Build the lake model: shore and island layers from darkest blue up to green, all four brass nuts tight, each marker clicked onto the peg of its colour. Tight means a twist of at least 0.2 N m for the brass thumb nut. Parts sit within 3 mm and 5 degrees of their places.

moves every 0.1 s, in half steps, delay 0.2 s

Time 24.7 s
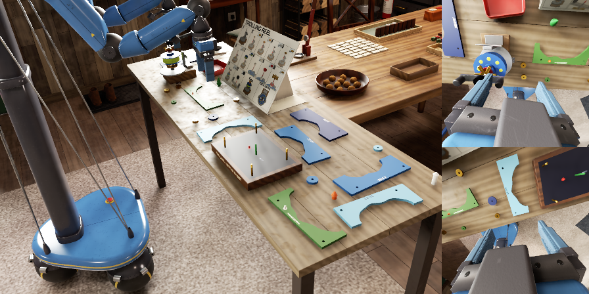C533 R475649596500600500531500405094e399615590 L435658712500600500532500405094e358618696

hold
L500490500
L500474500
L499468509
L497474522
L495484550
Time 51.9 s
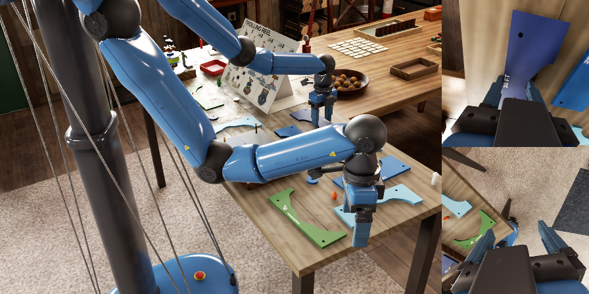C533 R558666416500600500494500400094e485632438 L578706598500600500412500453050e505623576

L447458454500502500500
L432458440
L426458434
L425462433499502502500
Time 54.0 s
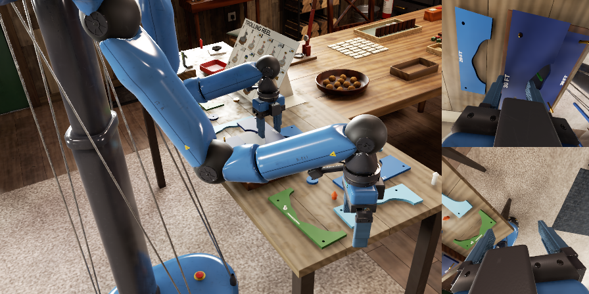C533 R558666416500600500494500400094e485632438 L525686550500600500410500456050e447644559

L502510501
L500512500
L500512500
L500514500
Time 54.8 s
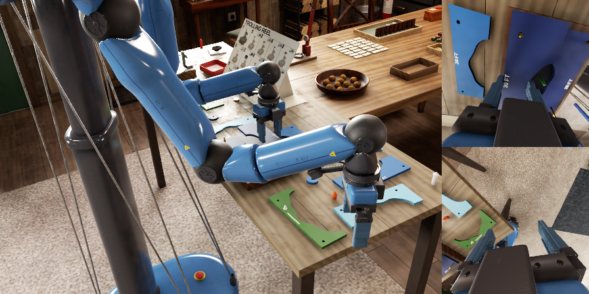C533 R558666416500600500494500400094e485632438 L525692551500600500410500456050e446643559

L499526502
L500522500
L500518500
hold
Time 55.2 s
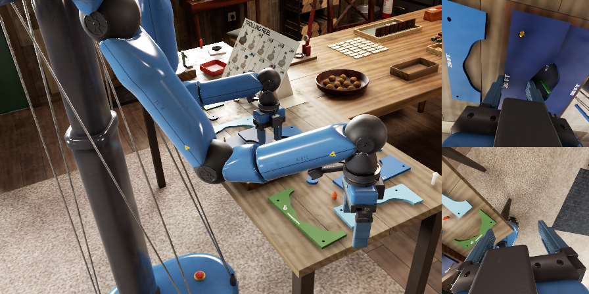C533 R558666416500600500494500400094e485632438 L525698551500600500410500456050e446643559

L500502500
hold
hold
L500500500500500500514
L500500500500500500509
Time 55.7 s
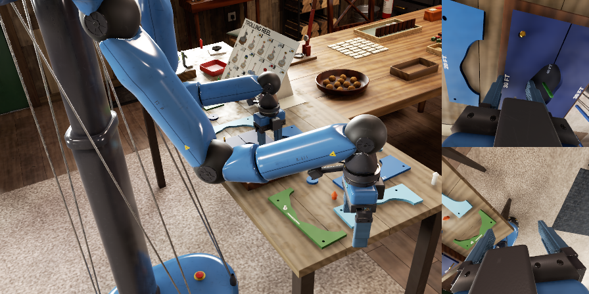C533 R558666416500600500494500400094e485632438 L525699551500600500410500456050e446643559

hold
hold
L500496500
L498484499
L497470501
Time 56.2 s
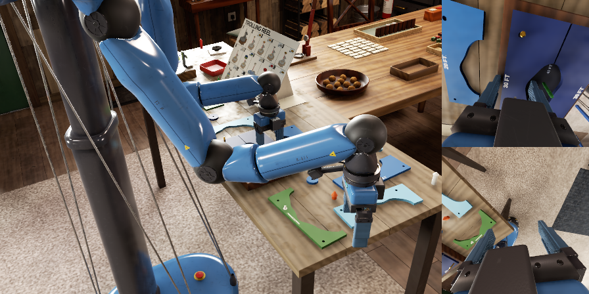C533 R558666416500600500494500400094e485632438 L525698551500600500410500456059e446643559

L499454502
L500444500
L500452500
L500468500
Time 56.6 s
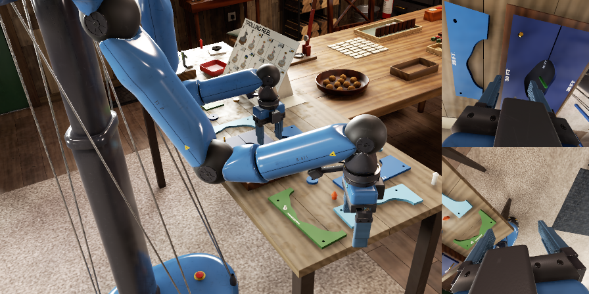C533 R558666416500600500494500400094e485632438 L525688551500600500410500456059e446643559

L500484500
L500494500
hold
hold
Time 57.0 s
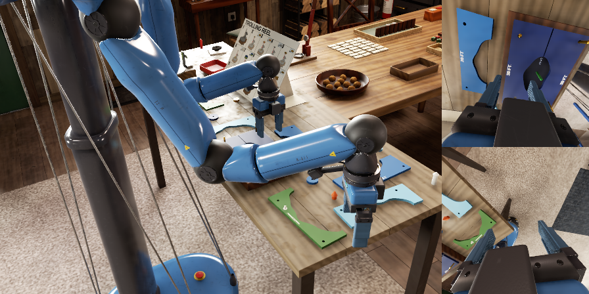C533 R558666416500600500494500400094e485632438 L525685551500600500410500456059e447644559

hold
B501500505
B502500515
B503500526
B504500536
B506501545
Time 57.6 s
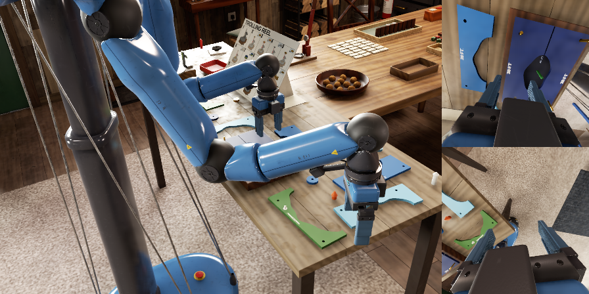C533 R561666420500600500497500400094e489632441 L524685553500600500411500454059e446644560

B507501553
B508501560
B509500566
B510501572
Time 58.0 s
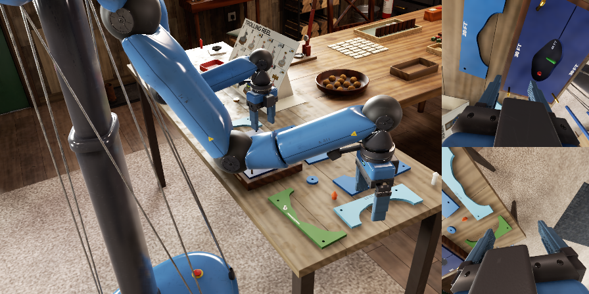C533 R577666445500600500514500401094e502632452 L518685570500600500421500439059e440644563

B510501576
B510501577
B510501577
B510501577
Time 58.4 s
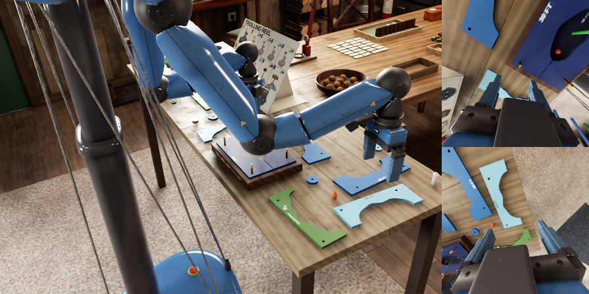C533 R592666481500600500536500407094e517632471 L505685589500600500437500423059e431644565

B509501575
B509501570
B508501565
B508500559
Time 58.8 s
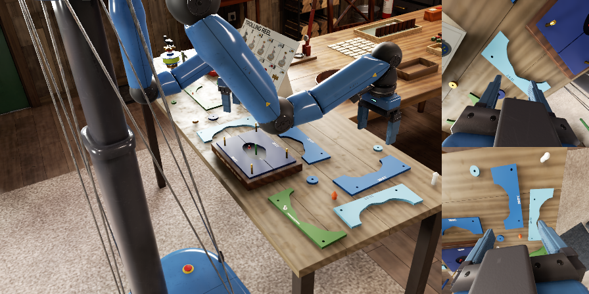C533 R597666516500600500554500416094e526632493 L491685604500600500454500411059e422644565

B507500551
B505500542
B504500532
B503500522
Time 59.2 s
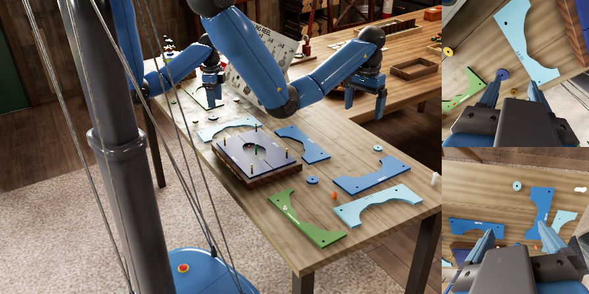C533 R596666545500600500568500427094e530632509 L476685614500600500470500405059e416644563

B502500512
hold
hold
hold
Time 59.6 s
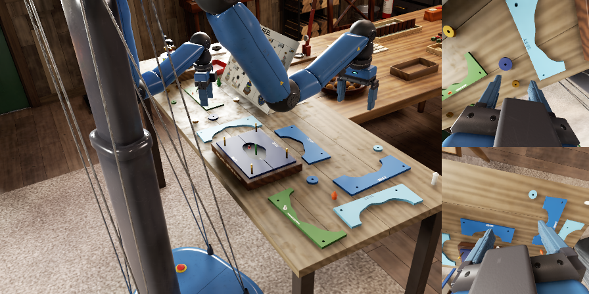C533 R595666555500600500572500431094e531632514 L471685617500600500475500403059e414644563

hold
hold
hold
R489500516500500500462 L483500503500494500500
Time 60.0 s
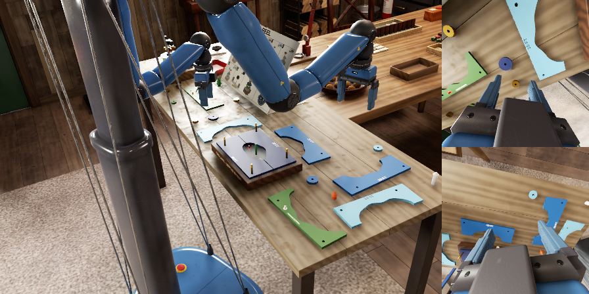C533 R595666555500600500572500431094e531632514 L471685616500600500475500403059e414644563

R473500535 L465500508500486500500
R456498557 L445498513500476500500
R443498575 L428498516500470500500
R437498583 L417500518500468500500
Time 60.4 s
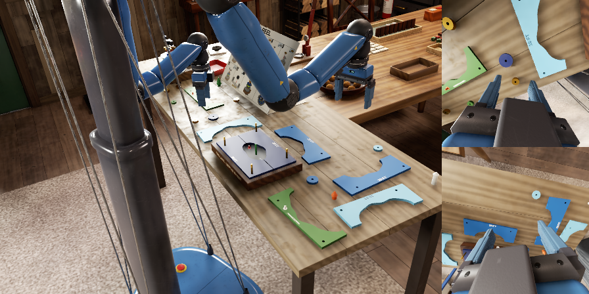C533 R591666560500600500572500431078e529632516 L466685618500600500483500402059e412643560

R436498585 L414500518500466500500
R438500586 L417500518500464500500
R438500586 L417500518501464503500
R435502584 L420500517501466503500
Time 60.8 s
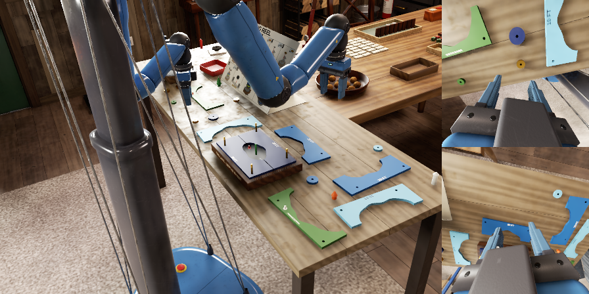C533 R577666578500600500572500431056e524631524 L448685621501600499508499400059e410643552

R431504579 L425498516502470501500
R426506575 L442498513502478501500
R421508572 L463500508501486503500
R418512565 L482500505501492503500
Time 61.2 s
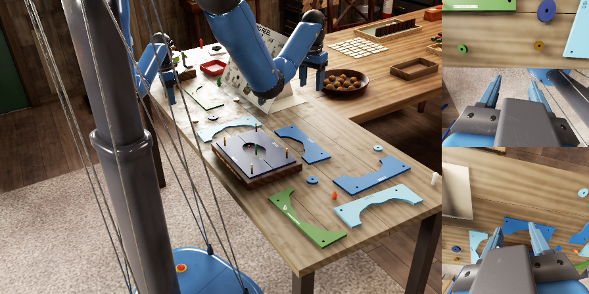C533 R562667596500600500572500431056e520629533 L431685625501600500532500405059e413642549

R416516558
R411520550 L500500500500500500500
R406522544
R403526538
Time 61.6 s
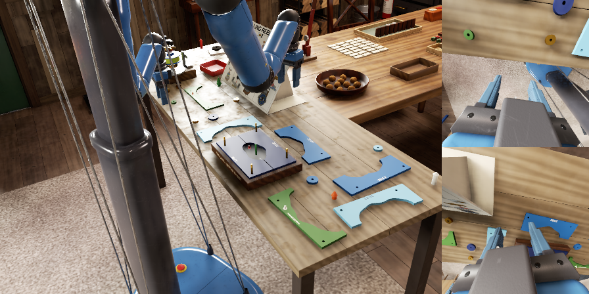C533 R544670610500600499572499431056e513627539 L428685626500600500537500407059e413642549

R403528530
R402532522
R401534516
R400534514
